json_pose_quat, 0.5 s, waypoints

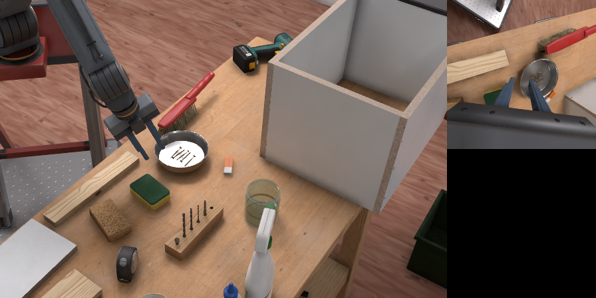R 534 372 73, -12 32 -94, -31 89 34, 40. Camera 1728 331 1186, -72 14 -68, 17 98 2
{"arm": {"position": [0.534, 0.372, 0.073], "rotation": [0.030, 0.166, -0.970, -0.172], "gripper": 0.040}}

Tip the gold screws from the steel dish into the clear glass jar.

{"arm": {"position": [0.531, 0.384, 0.036], "rotation": [0.030, 0.166, -0.970, -0.174], "gripper": 0.031}}
